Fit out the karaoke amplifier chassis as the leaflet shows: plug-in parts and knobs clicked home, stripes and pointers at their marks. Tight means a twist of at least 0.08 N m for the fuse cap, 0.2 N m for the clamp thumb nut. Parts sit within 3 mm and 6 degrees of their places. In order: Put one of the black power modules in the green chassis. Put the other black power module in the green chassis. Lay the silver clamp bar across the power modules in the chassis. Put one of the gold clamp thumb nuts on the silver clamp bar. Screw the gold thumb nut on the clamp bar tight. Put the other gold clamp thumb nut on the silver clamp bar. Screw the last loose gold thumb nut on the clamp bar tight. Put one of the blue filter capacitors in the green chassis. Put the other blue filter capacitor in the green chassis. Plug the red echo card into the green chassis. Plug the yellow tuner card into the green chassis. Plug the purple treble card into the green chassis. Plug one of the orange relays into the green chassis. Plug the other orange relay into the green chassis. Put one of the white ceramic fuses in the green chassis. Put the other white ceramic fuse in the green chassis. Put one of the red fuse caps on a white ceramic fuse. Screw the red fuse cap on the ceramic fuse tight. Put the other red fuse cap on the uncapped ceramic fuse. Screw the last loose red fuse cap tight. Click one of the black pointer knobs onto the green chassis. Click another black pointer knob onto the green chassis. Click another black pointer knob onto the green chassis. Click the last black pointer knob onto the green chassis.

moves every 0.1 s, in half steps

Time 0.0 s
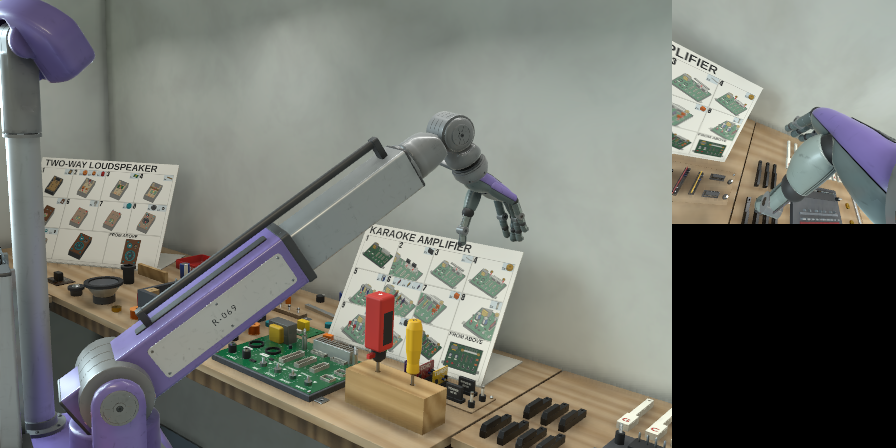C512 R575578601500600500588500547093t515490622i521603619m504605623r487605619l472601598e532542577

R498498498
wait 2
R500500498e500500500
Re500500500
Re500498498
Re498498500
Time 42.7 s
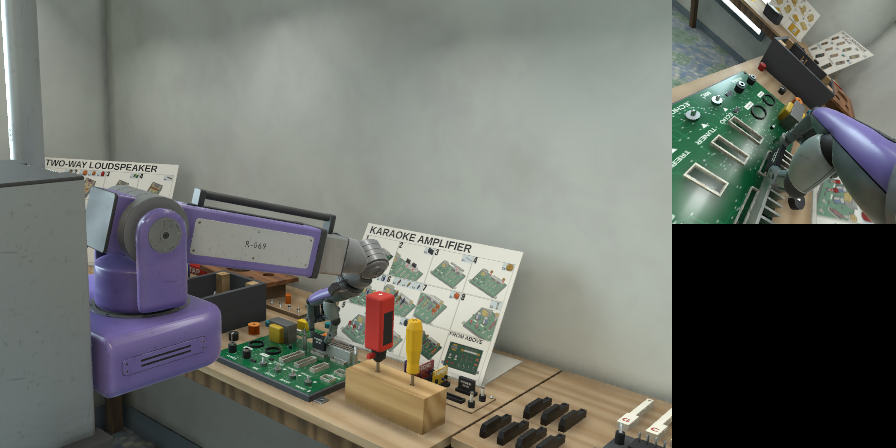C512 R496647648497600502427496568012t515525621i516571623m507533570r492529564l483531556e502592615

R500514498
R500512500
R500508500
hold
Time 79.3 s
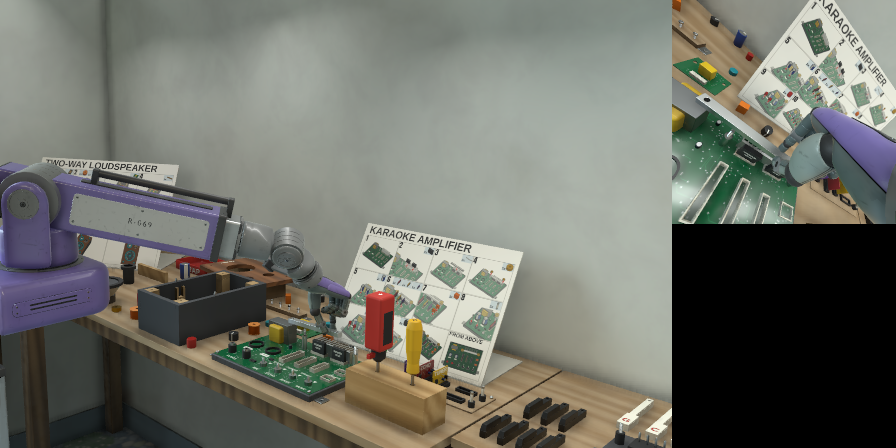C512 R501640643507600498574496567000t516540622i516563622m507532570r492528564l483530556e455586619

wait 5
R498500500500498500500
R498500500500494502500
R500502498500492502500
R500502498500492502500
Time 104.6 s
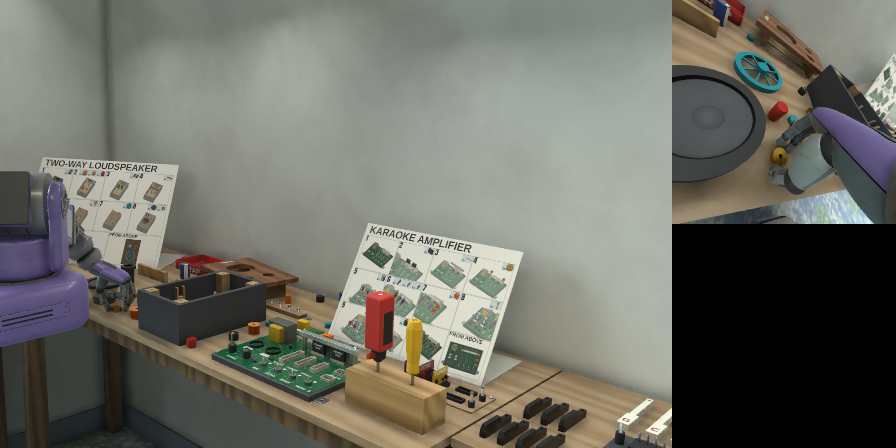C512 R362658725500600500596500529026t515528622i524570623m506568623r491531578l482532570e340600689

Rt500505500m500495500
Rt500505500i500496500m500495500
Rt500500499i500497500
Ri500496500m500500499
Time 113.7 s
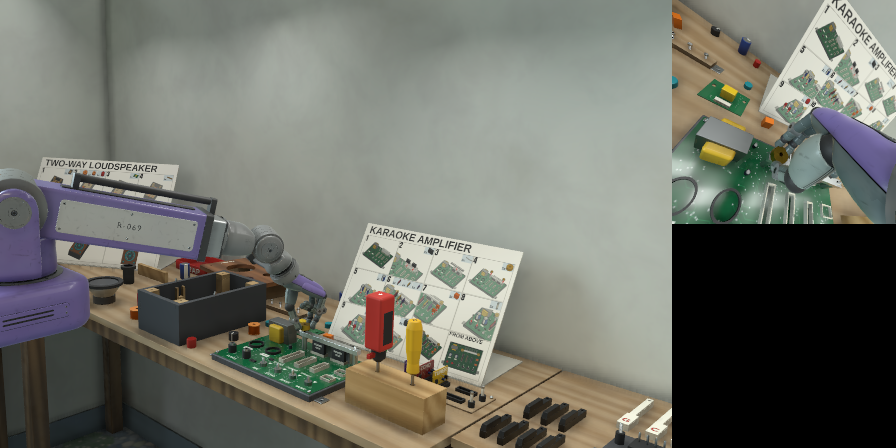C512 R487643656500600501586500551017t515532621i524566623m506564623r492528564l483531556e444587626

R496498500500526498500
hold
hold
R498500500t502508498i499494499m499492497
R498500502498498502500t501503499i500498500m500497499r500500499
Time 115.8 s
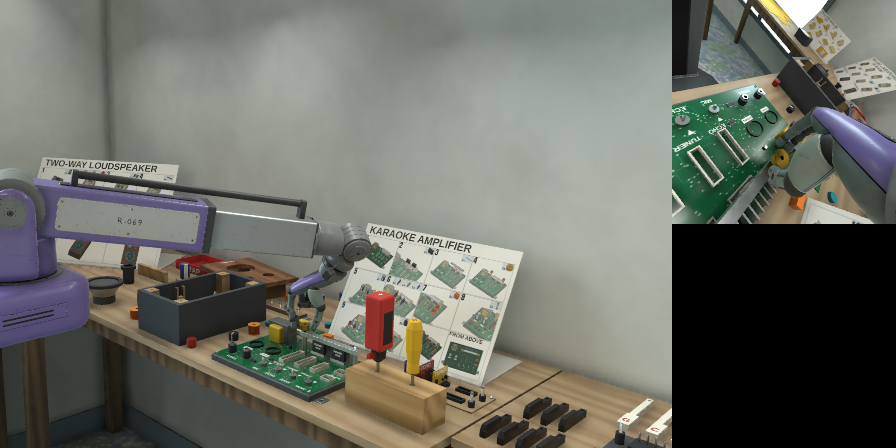C512 R487643656501600501411500545030t515525622i523570623m507570623r492530576l482531568e491589639

R500498500498460502500
Rl500501502
hold
hold
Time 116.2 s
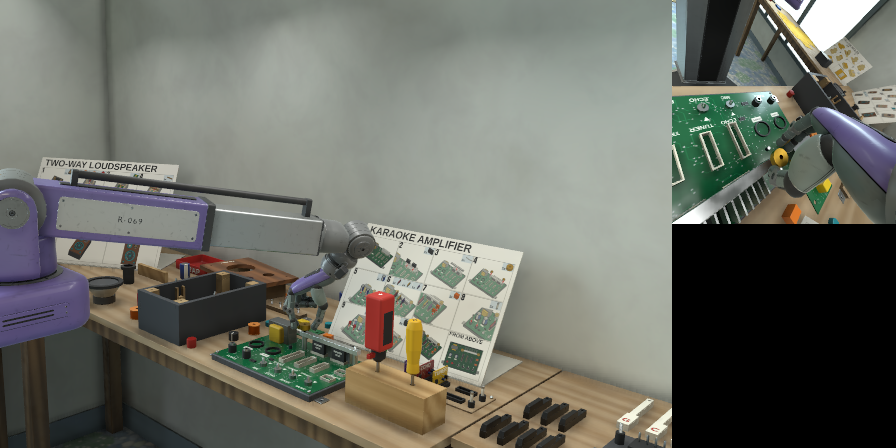C512 R487643656500600500403499523030t515525622i523570623m507570623r492531578l482532570e493589643

Rt500502500i500497500m500497500
Rt500504500i500496500m500496500
R498498498498502500500i500496500m500496500
Rt500499500i500495500m500496500
Ri500495500m500496500
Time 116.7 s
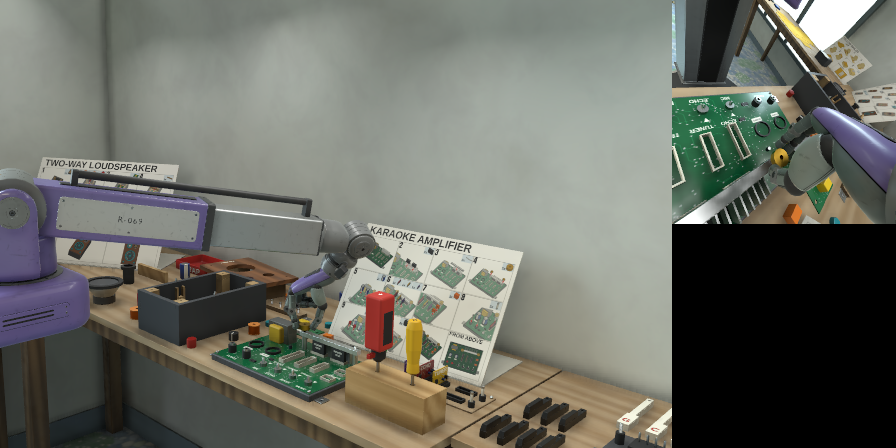C512 R487643656500600500403500523023t515527622i523565623m507565623r492531578l482532570e492589644

R500500498500502500500i500495499m500496500
R500500498500506500500i500495499m500495500
R500498498500514500500t500501500i500499500m499500500
R500498498500536498500t500507499i499497500m499497499r500499498l501500499
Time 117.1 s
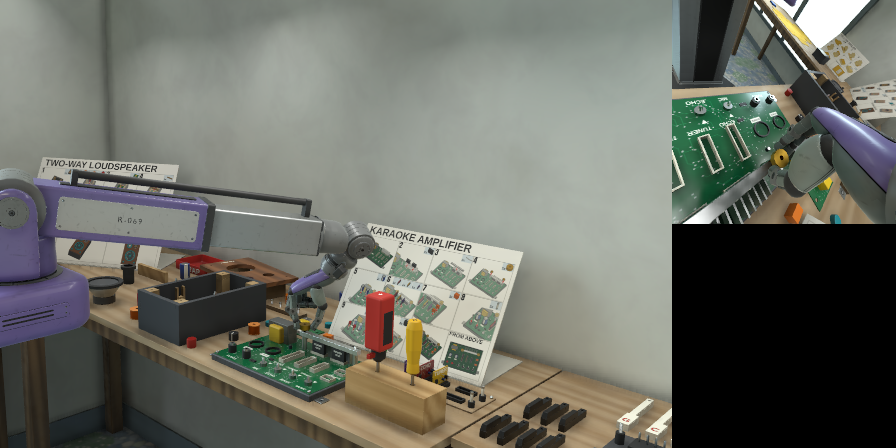C512 R487643656499600499404500528022t515526622i524562623m506563623r492531578l482532570e492589643

R500498498502560498500t501513497i499495499m499495497r500499496l501499497
R498500498502584500500t502515496i499493499m500493497l502499496
R498500500502602500500t502513496i499493498m500492497r500499496l502499496
R500498500500610500500t502514496i499492498m500491497r500499496l502500496
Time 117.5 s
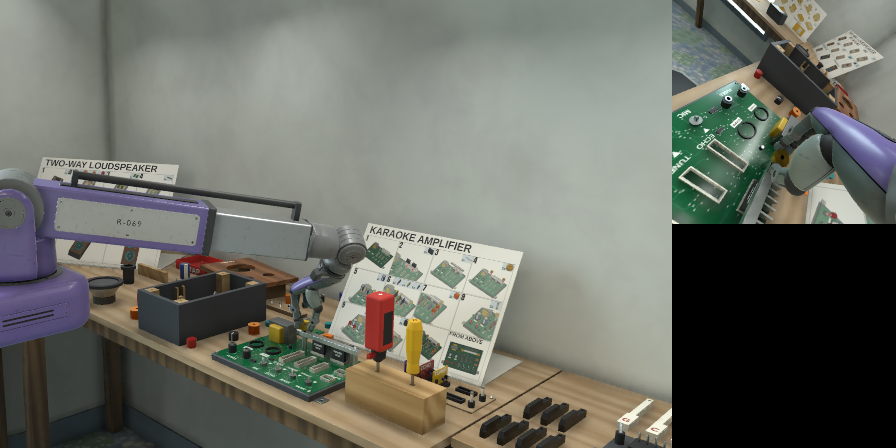C512 R487643656499600500425500566018t514529621i524561623m506563623r492531575l483531567e486589630

R500498498500610498500r500499496l501499496
R500498498500612498500t503514496r500499496l501499496
R498498498502612498500r500499496l501499496
R498500498502612498500m499490496r500499496
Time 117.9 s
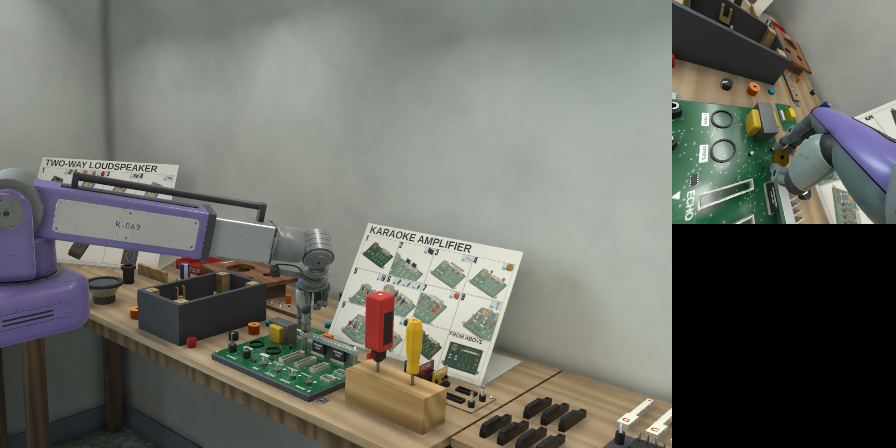C512 R487643656499600499501501600018t514529622i524561623m506563623r492529570l484530561e468588621

R498500498500610498500r500499496
R498498496500610498500r500499496l500501499
R498500496500608498500
R498500498500590498500
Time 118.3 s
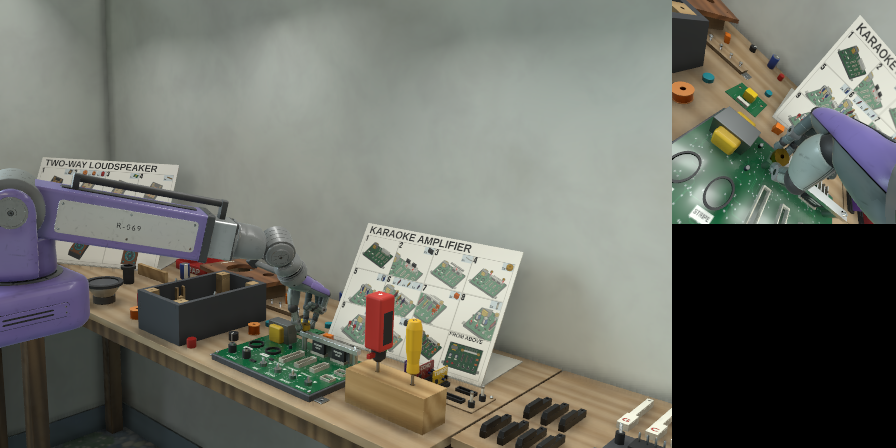C512 R487643656499600501570501571017t515530621i524562623m505563623r492528567l484530558e449587624

R498498498498570498500t502512496i498490498m500489496r499500497l500501499
R498498498498540498500
hold
hold
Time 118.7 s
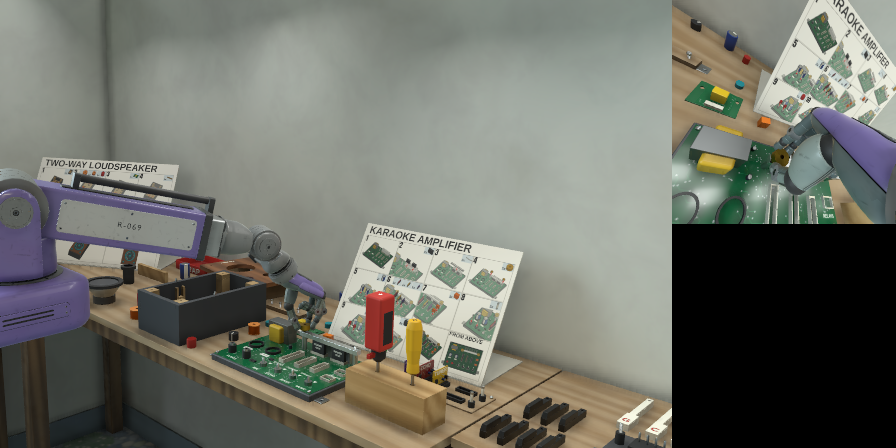C512 R487643656500600501589500545017t515530621i524561623m506563623r492528565l483531557e443587629

Rr500501498
hold
Rt501506498i499496499m500495498r500500499
Rt501500500i500501500m500499500r500499501
R498498498500496500500t500499500m500501500
R498498498500492500500
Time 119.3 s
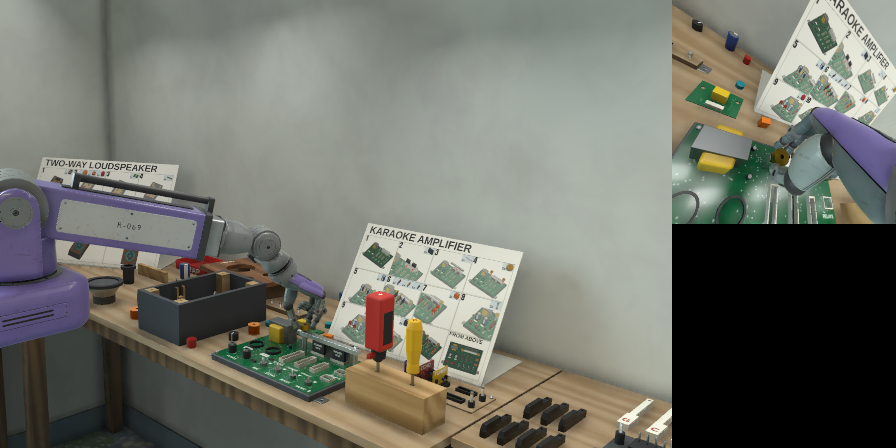C512 R487643656500600501588500547020t515528622i524563623m506565624r492528566l483531557e443587629

R500500498498478500500t500499500i499500500m500500499
R500500498498456500500t500499500i500501500m500501500
R500500498500430500500t500495500i500505500m500505500l500500501
R498500498500408500500t500494500i500510500m500507500r500500503l499501504
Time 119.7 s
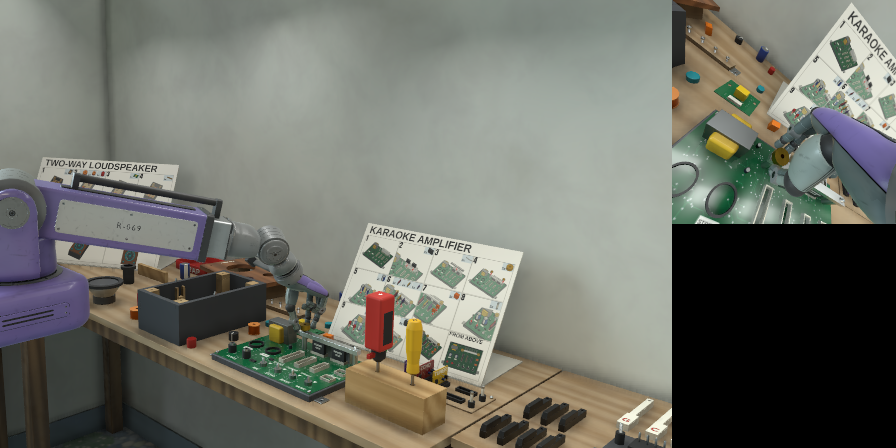C512 R487643656500600499567500574027t515526622i524566623m506568624r492528566l483531557e447587625

R500498498502392500500t500496500i499507499m500504499r499502507l499500508
R500498498502386502500t500500501i499503499l500499508
R502498498502386502500t500502500i500499500r500501504l500501508
R502498500502388502500r500501503l500502504
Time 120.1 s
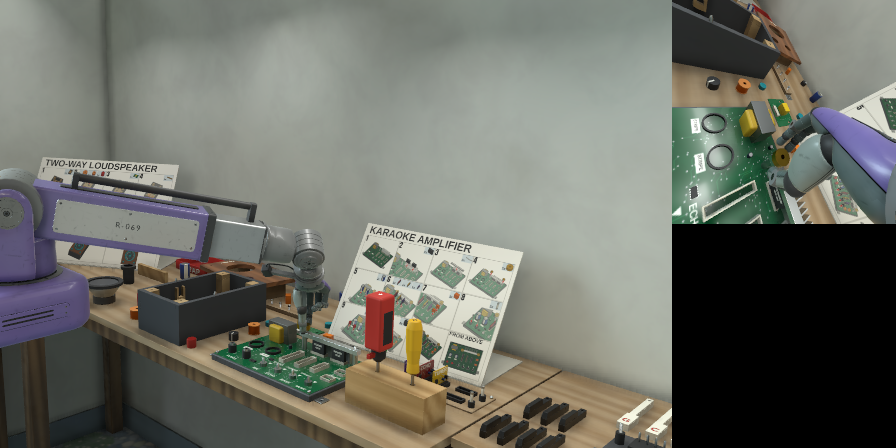C512 R487643656501600500496500600032t515524622i524571623m506570623r492529574l482531566e465588621

R502498500500386502500r500501503l500502504
R500498500500386502500i500499500
R500498498500386502500r500501502
R500498498500386502500r500501502
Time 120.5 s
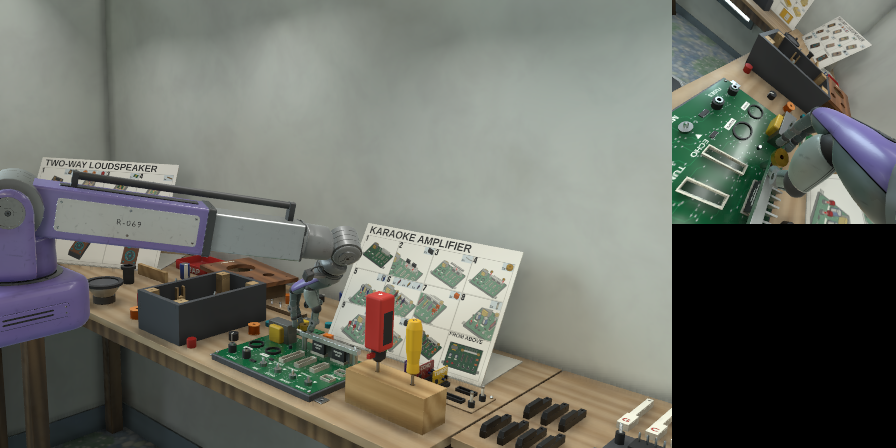C512 R487643656501600500433500575031t515525622i524570623m506570623r492530577l482532569e485588630

R500498500498398502500l500500501
R500498500498418502500
R500498500498446502500l500500501
R500498498498474502500
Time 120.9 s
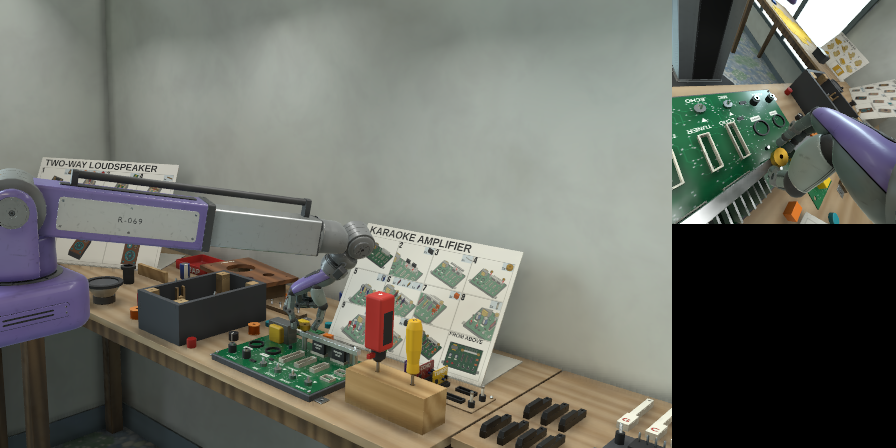C512 R487643656500600501404500526030t515525622i524570623m506570623r492531578l482532570e492589642

hold
hold
Rt500501500i500499500m500499500
Rt500504500i500496500m500496500
Ri500496500
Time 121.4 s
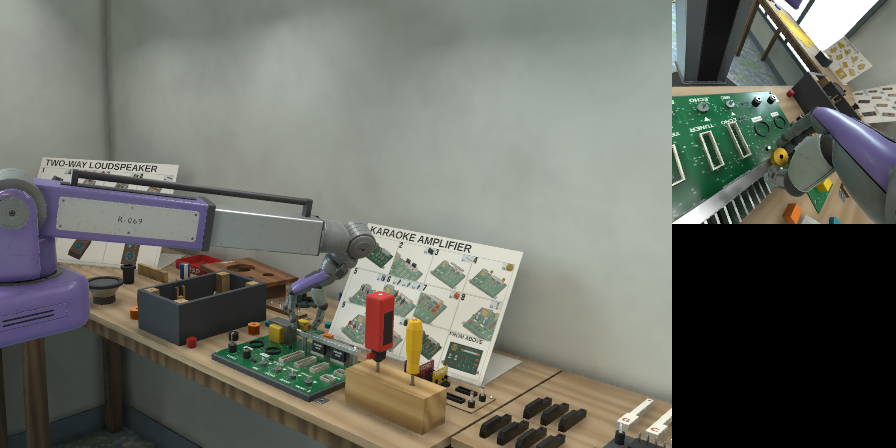C512 R487643656500600500403500523026t515527622i524568623m506568623r492531578l482532570e493589644

Rt500504500i500496500m500496500
R498500498500502500500t500499500i500496500m500496500
R498498500500504500500i500496500m500496500
R498498500500506500500i500495499m500496500
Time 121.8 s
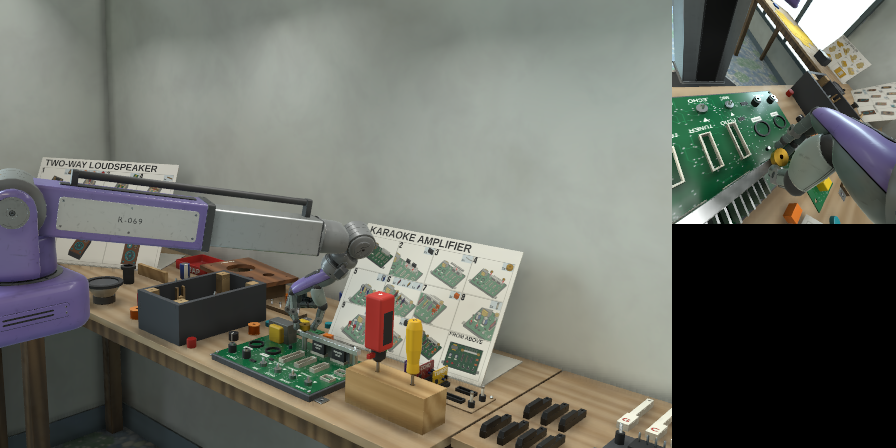C512 R487643656500600500403500525022t515526622i524563623m506563623r492531578l482532570e493589643

R500498500500512500500i500495499m500496500
R500500498500536500500i500501500m500498500
R500498498500562498500t500506499i499499500m500498499r500500499l501500500
R500498498500586498500t501512497i499496499m500495498r500499496l501499497
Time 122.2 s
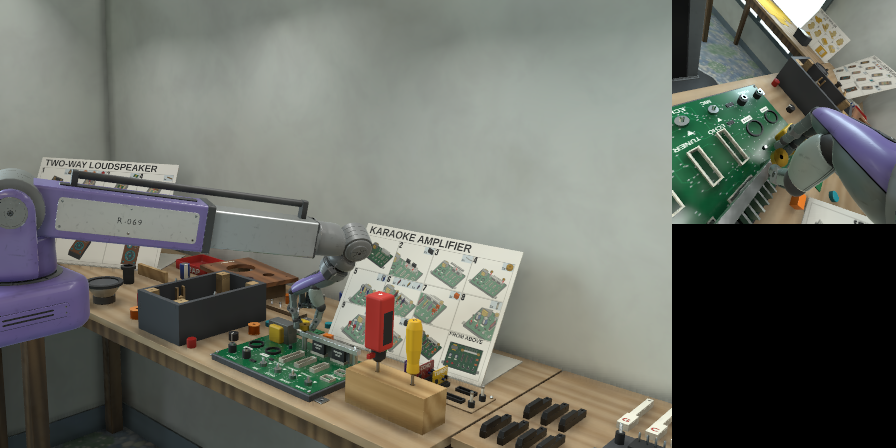C512 R487643656500600499415500552020t515528622i524563623m506563623r492531578l482532570e491589638

R500498498500600500500t501515495i499493498m500492496l502499496
R500498498502608500500r500499496
R498498498502612498500t502513496i498492498m500491496r500499496l502500496
R498498498502612498500r500499496l501499496
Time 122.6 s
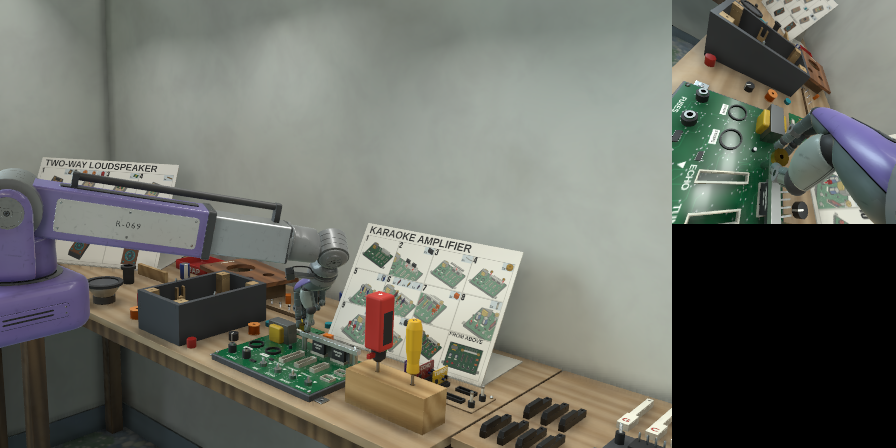C512 R487643656499600499472500596018t515530621i524561622m506563623r492530573l483531564e478588625

R498498498500612498500r500499496l501499496
R498498498500612498500m499491497r500499496l501499496
R498498498500612498500r500499496l501500497
R498498498500610498500r500499496l500500497
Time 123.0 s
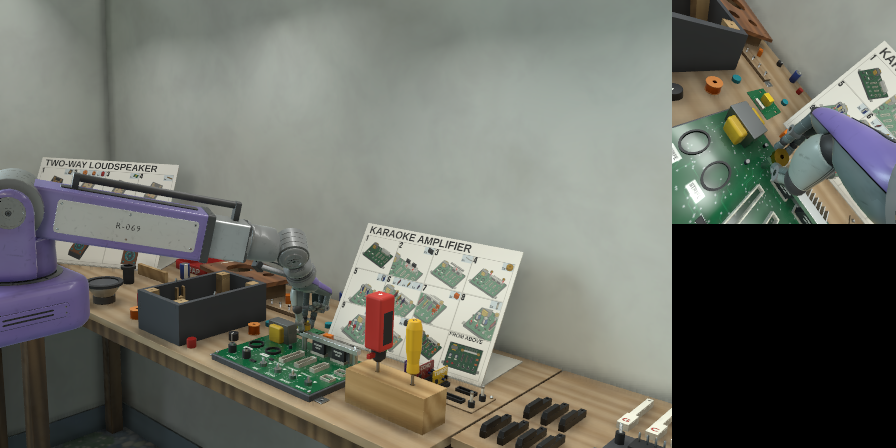C512 R488643656499600500548501588018t515530621i523562623m506563623r492529569l484530560e458588621

R498498498500608498500r500499496
R498498498500590496500
R498498498500570496500r500500497l500501499
R498498498500540498500
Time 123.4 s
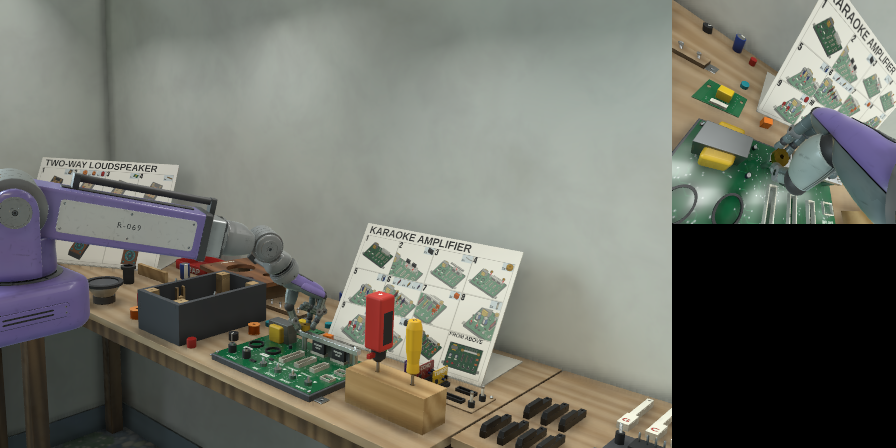C512 R488643656500600501588500548017t515530621i523562623m506563623r492528566l483531557e444587628

hold
Rr500501497
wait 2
R498498500t501506498i499496499m500495498r500500499
R498498500500498500500t501500500i500501500m500499500r500500501
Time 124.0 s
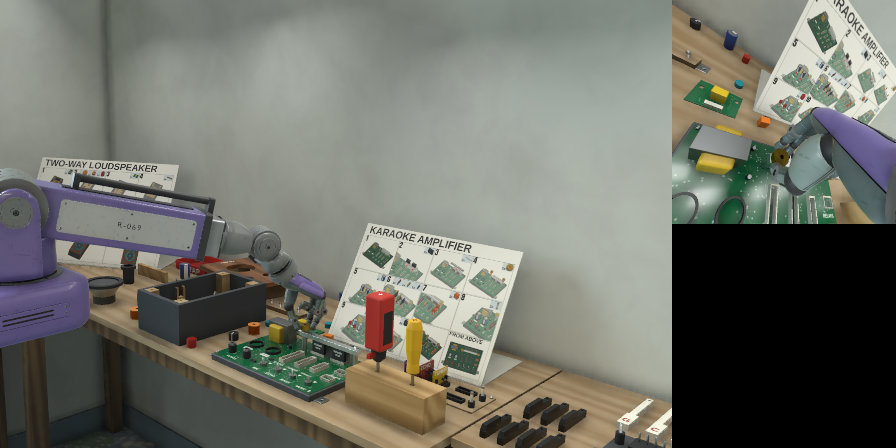C512 R488643656500600501589500545018t515530621i523562623m506563623r492529564l483531557e443587629

R498498500500494500500t500499500m500501500
R498498498500488500500i500501500
R500498500500468500500t500499500m500501500
R500498500500444500500t500499500i500501500
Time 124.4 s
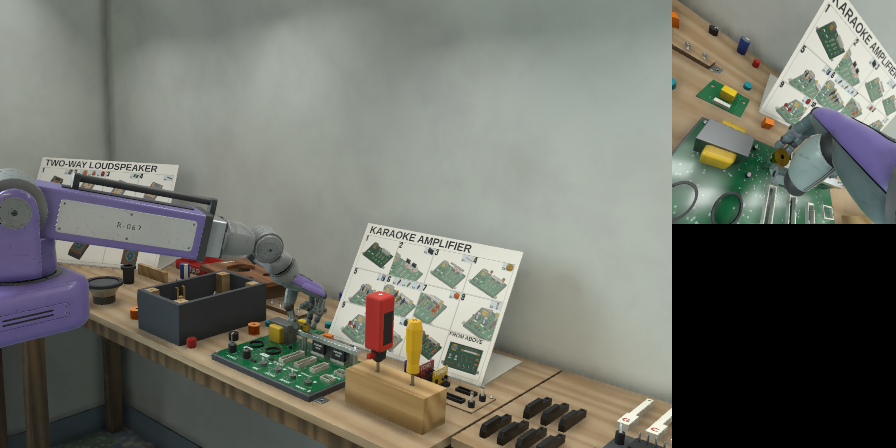C512 R487643656500600500584500554021t515528621i524564623m506565624r492529565l483531557e444587627

R500500498500418500500t500496500i500503500m500503499
R500500498500398500500
R500498498500390500500i500504500m500504500r500500502l500500502
R500498498502386502500t500500501i500503500r499500503l500500505
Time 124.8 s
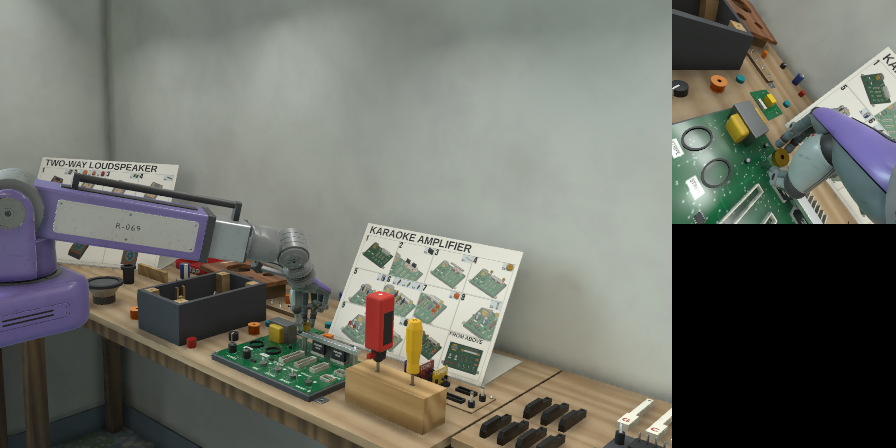C512 R487643656501600499526501597029t515525621i524568623m506569623r492529566l483531558e458588621

R502498498502386502500r499502509l499500509
R502498498502386502500i500502500m501501500l500500505
R502498498500386502500r500501506l500500506
R500500498500386502500r500501503l500500505
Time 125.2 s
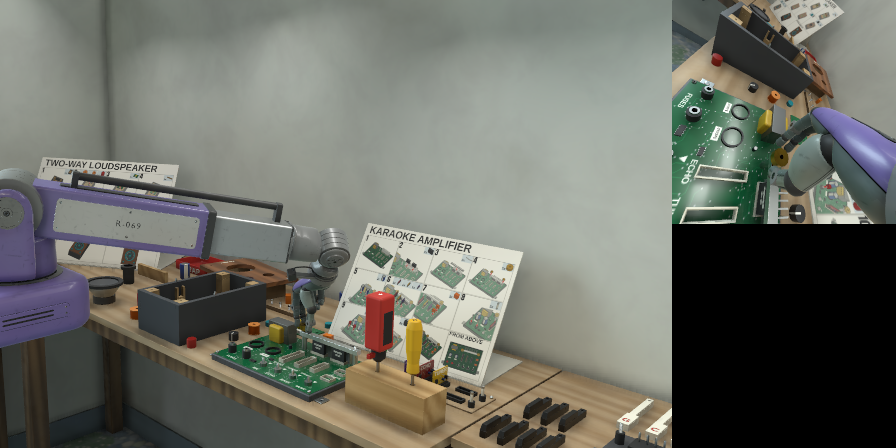C512 R487643656501600500449500586030t515525622i524570623m506570623r492530575l482531566e478588625

R500500500498386502500r500501503l500501506
R500498500498390502500l500501502
R500496500498406502500l500501502
R500498498498432502500
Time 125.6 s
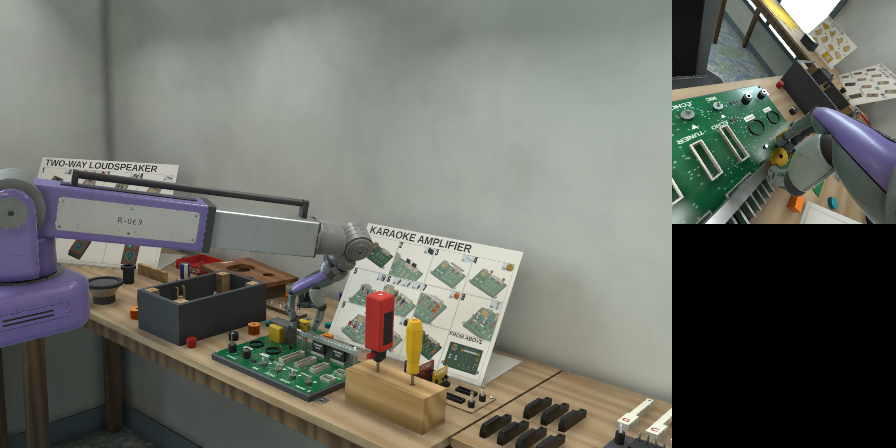C512 R487643656501600501406500534030t515525622i524570623m507570623r492532578l482532570e491589639

R500498498498460502500
hold
hold
hold
Rt500505500i500498501m500496500
